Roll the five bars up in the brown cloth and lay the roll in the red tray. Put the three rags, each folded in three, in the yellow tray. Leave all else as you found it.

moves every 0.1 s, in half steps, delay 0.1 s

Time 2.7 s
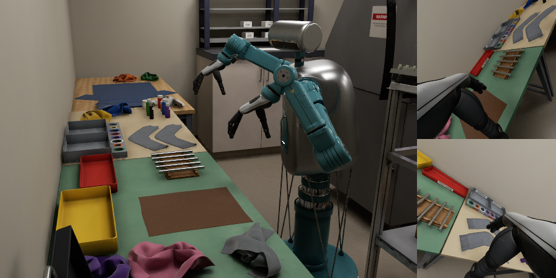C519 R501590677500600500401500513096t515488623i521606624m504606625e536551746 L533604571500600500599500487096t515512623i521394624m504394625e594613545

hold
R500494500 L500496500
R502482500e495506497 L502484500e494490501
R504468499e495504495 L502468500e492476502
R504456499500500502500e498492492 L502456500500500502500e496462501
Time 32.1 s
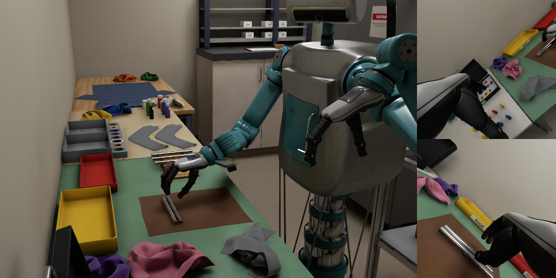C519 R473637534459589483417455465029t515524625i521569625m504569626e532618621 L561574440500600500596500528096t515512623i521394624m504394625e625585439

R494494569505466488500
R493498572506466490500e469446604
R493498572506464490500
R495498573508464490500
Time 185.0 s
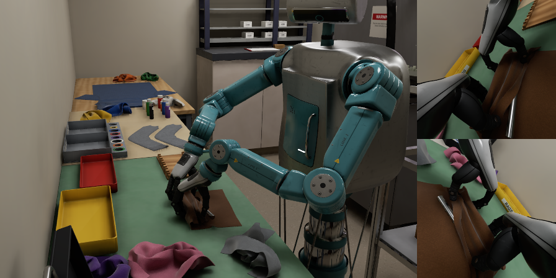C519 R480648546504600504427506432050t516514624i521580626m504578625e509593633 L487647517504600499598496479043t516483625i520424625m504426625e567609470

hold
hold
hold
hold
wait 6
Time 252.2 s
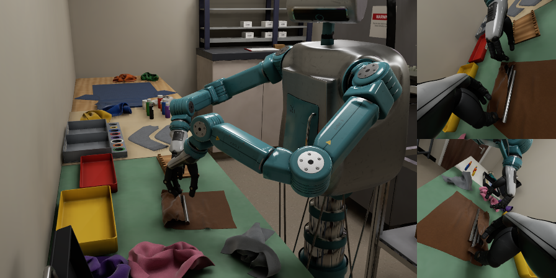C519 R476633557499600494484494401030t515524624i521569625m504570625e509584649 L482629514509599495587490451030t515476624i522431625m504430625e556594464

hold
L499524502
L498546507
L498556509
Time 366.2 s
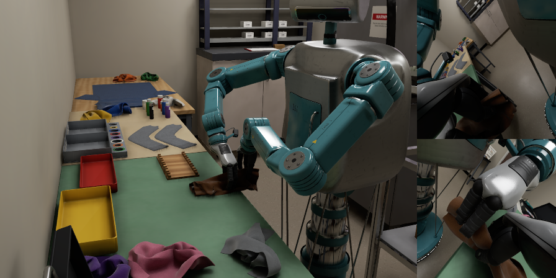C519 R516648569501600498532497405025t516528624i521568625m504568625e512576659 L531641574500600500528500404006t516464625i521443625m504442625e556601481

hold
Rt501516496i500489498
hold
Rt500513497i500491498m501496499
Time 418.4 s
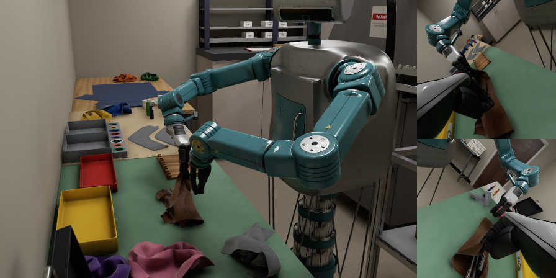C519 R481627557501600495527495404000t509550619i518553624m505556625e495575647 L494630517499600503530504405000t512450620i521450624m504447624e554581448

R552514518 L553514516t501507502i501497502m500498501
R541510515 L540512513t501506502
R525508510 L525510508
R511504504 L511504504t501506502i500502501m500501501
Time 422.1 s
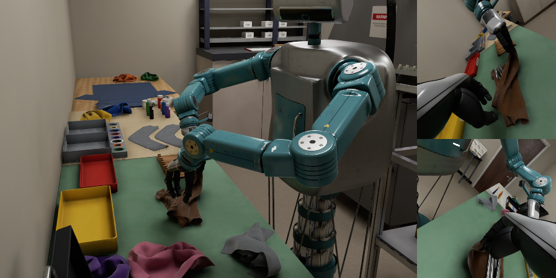C519 R492631561502600495527494404000t509550619i518553624m505556625e498576655 L478630509498600503564504424028t515475624i521432625m504431625e552580448

L487502499500490502500
hold
hold
hold
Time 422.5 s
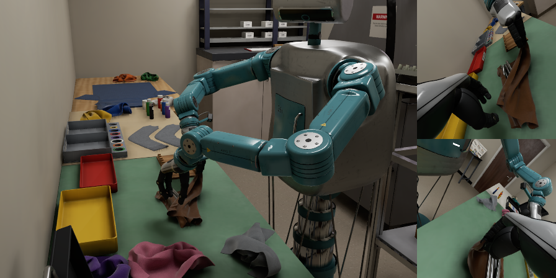C519 R492631561502600495527494404000t509550619i518553624m505556625e498576655 L475630509497600503571504430035t515478624i521428625m504429625e551580449

L500502500498498499500
L499504502497494497500m500499500
L496506509494486493500
L493510512492478492500i500499500
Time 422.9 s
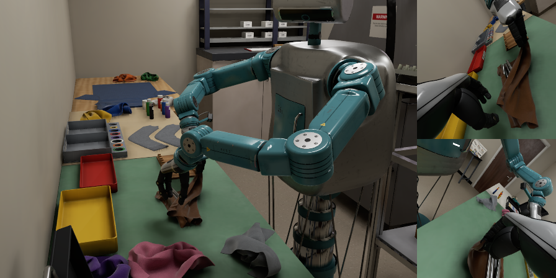C519 R492631561502600495527494404000t509550619i518553624m505556625e498576655 L475631509498600502573503431035t515478624i521428625m504428625e551579449

L491512514489472488500
L490512517488470486500t500501500m500499500
L490512517490468486500
L492514516492468485500i500499500
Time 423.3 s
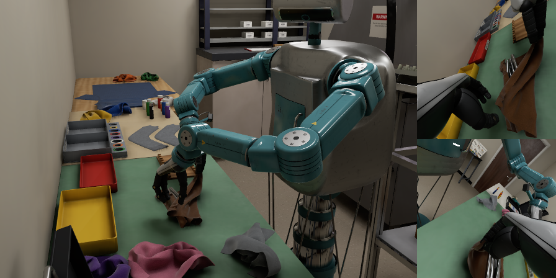C519 R492631561502600495527494404000t509550619i518553624m505556625e498576655 L473633512507600495584491447036t515479624i521427625m504427625e545580454

L492516516492470483500
L491518514492472485500t501501500
L491520513495474487500
L492524510497478488500
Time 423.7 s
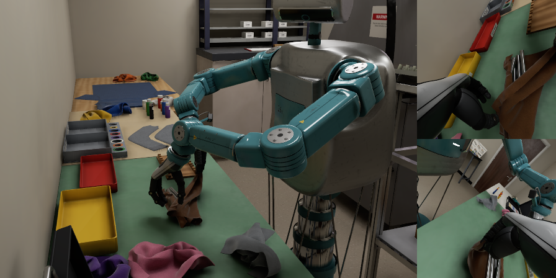C519 R492631561502600495527494404000t509550619i518553624m505556625e498576655 L472637515520598493592479468038t515479624i521427625m504427625e539581462

L496528507498486492500
L499528504
L500522502500498500500
L500514500
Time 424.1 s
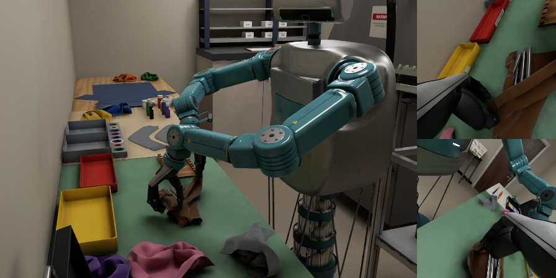C519 R492631561502600495527494404000t509550619i518553624m505556625e498576655 L471642517527596494594473479038t515480624i521426625m504427625e536583467

hold
L500502500
hold
hold
hold
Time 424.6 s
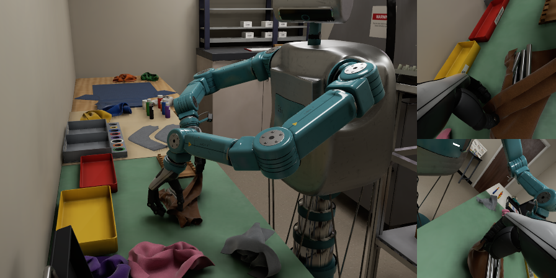C519 R492631561502600495527494404000t509550619i518553624m505556625e498576655 L471644517527596494594473479038t515480624i521426625m504427625e537584468

L498500500t500498500i500501500
L496500501t500492499i499505499m500502499
L496500501t500496500i500504500m500504500
L496500501t500492499i500505500m500503500
L494500501t500501501i500500501m500501501
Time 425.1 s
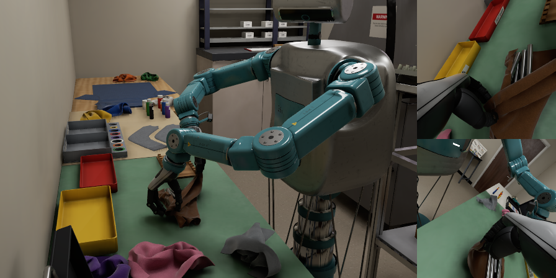C519 R492631561502600495527494404000t509550619i518553624m505556625e498576655 L470644517527596494594473479030t515475624i521430625m504429625e536584468

L494500501t500498500i500503500m500504500
L496500501t500494499i500505499m500503499
L496500501t502480494i499514496m500508498
L496500501t503470488i499520493m500510496
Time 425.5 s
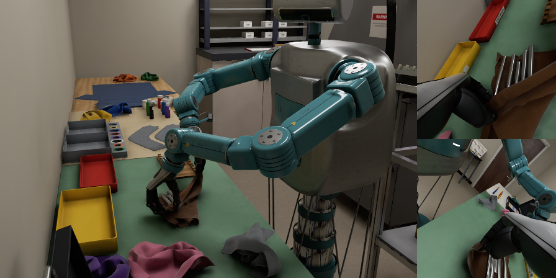C519 R492631561502600495527494404000t509550619i518553624m505556625e498576655 L469644517527596494594473479022t516470623i521435625m504433625e536584469

L496502501i499517494m500510497
L496504501t501485494
L496504501t502485494i500512496m500504500
L496504501t502484493i500513495m500503500
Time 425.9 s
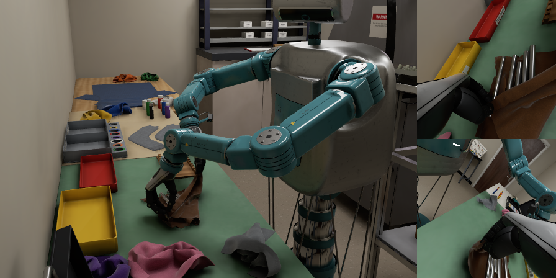C519 R492631561502600495527494404000t509550619i518553624m505556625e498576655 L469645518527596494594473479000t517456620i520443623m504443622e535584470

L496506501t502483492i500515494m500504499
L498506500t501482492i499516494m500504499
L498506500
L498508500t501481491i498517493m501504499
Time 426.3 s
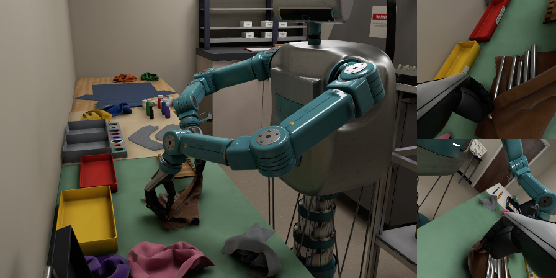C519 R492631561502600495527494404000t509550619i518553624m505556625e498576655 L468645518526596495594473479000t518456620i522443623m504446622e535584470

L498510500t501480490i498517493
L498512500t502479490i499518493
L500514498m500503499
hold
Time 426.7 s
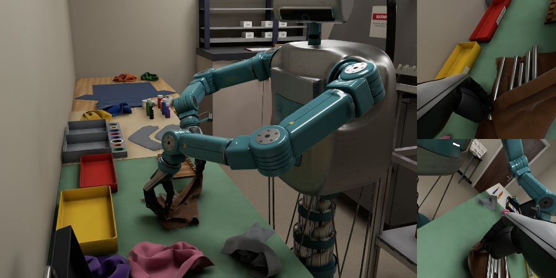C519 R492631561502600495527494404000t509550619i518553624m505556625e498576655 L467645518526596495594474479000t517457621i521444624m505448622e535584471

L503514497t501477489i498517492m500504499
Li497517492
Lt501476489
Li495516493m500501500
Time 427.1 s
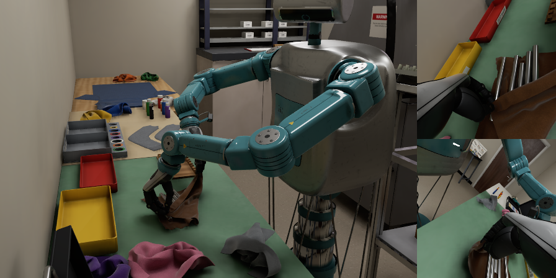C519 R492631561502600495527494404000t509550619i518553624m505556625e498576655 L467646518526596495594474479000t517457621i525447623m505451621e535584471

Lt502476489
Lm500503499
L502508500498500499500i493511495m500505498
hold
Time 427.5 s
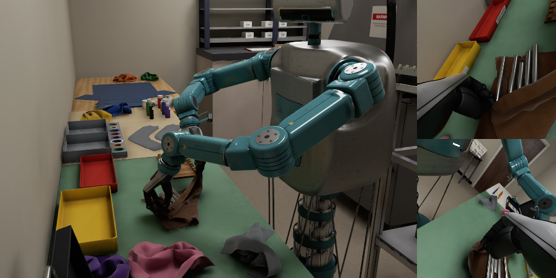C519 R492631561502600495527494404000t509550619i518553624m505556625e498576655 L467646518526596495594473479000t514449620i526452622m504448622e535584471

Lt505483491i495512494
Li498515493
Lm502509497
Lt509487494i501512494m502509497
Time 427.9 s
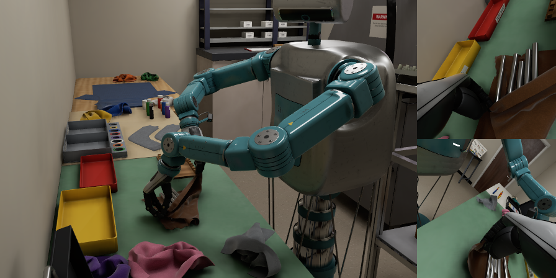C519 R491631561502600495527494404000t509550619i518553624m505556625e498576655 L467647518527596494594473479000t509449619i520451623m503445624e534584472

Lt507493497i499507497m501506498
Lt505498500i499503499m501504499
Lt505501501i498500500m501503499
Lt506500501i499502499m501504499
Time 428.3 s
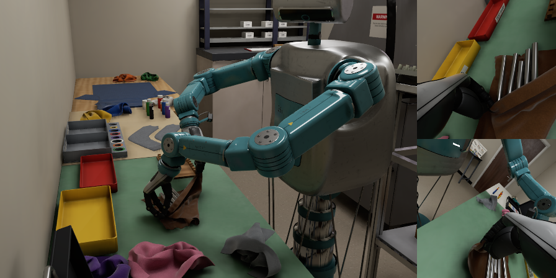C519 R492631561502600495527494404000t509550619i518553624m505556625e498576655 L467647518527596494594473479000t510449620i521452623m504445625e534584472

Lt506499500
Lt506498500i499503499m501505498
Lt506497499i499504498m501506497
Lt506496499i499505498
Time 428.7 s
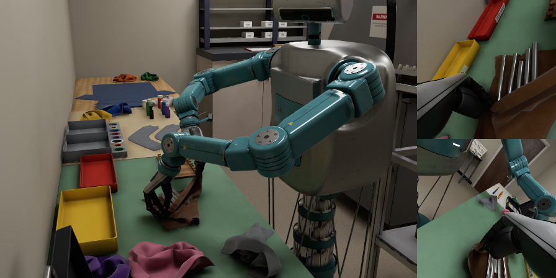C519 R492631561502600495527494404000t509550619i518553624m505556625e498576655 L467647518527596494594473479000t510449620i521452623m504444626e534584472

Lt506495498m500507497
Lt507494498i499506497
Lt507493498m501508497
Lt507492497i499507497
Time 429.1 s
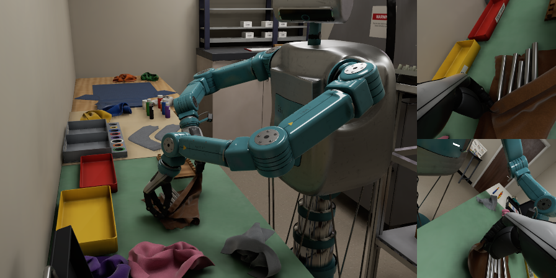C519 R492631561502600495527494404000t509550619i518553624m505556625e498576655 L467647518527596494594473479000t510449620i521452623m503444626e534584472

hold
Lt507491496i499508496
Lt507490496i499508496m500510496
Li499509496
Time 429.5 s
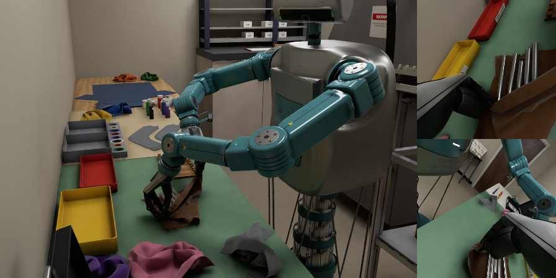C519 R492631561502600495527494404000t509550619i518553624m505556625e498576655 L467647518527596494594473479000t510449620i521453623m504444626e534584472

Lt508489495m501510495
Lt508488495m502510495
Lt508487494i499510495
Lm501511495
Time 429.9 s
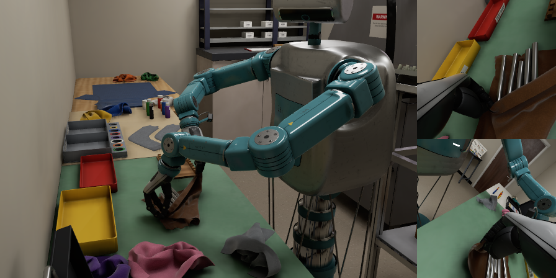C519 R492631561502600495527494404000t509550619i518553624m505556625e498576655 L467647518527596494594473479000t510449620i521453623m504444626e534584472

Lt508486493i499511494
hold
Lt508485493m501511494
Lt511485493i502512494m501512493
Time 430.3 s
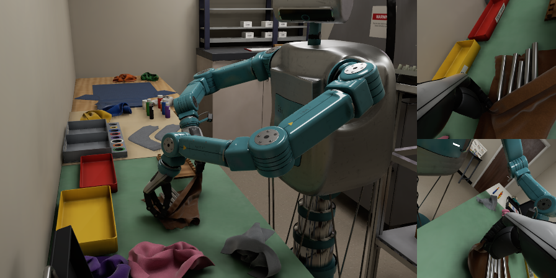C519 R492631561502600495527494404000t509550619i518553624m505556625e498576655 L467647518527596494594473479000t506449619i518453623m504444627e534584472

Lt511484493i502512494m501513493
Lt511484492
Lt511483492i501512494
Li500511494
